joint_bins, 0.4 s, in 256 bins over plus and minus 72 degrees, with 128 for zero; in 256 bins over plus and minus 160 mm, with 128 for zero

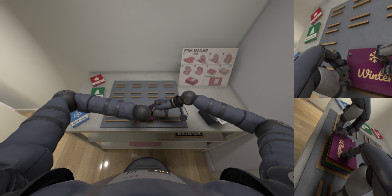R joints 47 48 -69 112 81 -46 -30, 430 -71 60, 3 15 -99, 17 97 16, 96, tips 16 -9 124, 24 102 126, 6 102 125, -10 40 66, -21 39 59. L joints 68 21 -98 120 37 -113 131, 412 67 69, 0 0 -100, -82 -57 0, 17, tips 16 -31 124, 24 -62 125, 5 -63 125, -10 -40 63, -21 -39 56. Torso joints 712. Base. Head 0 52. Camera 125 -1 616, 61 0 -79, 0 -100 0

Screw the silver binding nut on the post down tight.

128 128 128 128 128 128 128 251 128 128 128 128 128 128 128 128 128 128 128 128 128 128 128 136 131 120 132 127 139 122 4 127 132 131 128 127 129 128 126 129 128 128 126 128 128 126 128 128 128 128 128 128
